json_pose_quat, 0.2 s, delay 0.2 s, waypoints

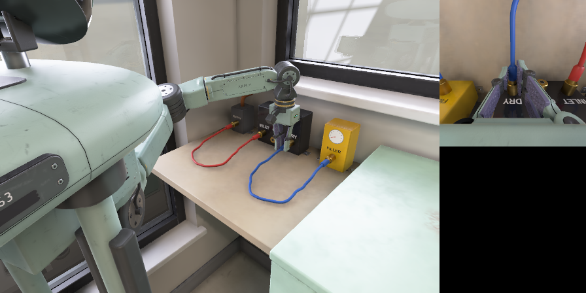R 774 -243 57, 5 -2 -100, 39 92 0, 15. Base. Camera -79 -386 519, 80 36 -48, 39 -92 -5
{"arm": {"position": [0.774, -0.243, 0.057], "rotation": [0.027, 0.201, 0.979, -0.005], "gripper": 0.015}, "base": [0.000, 0.000, 0.000]}

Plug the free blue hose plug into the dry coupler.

{"arm": {"position": [0.770, -0.240, 0.057], "rotation": [0.036, 0.208, 0.977, -0.008], "gripper": 0.000}}
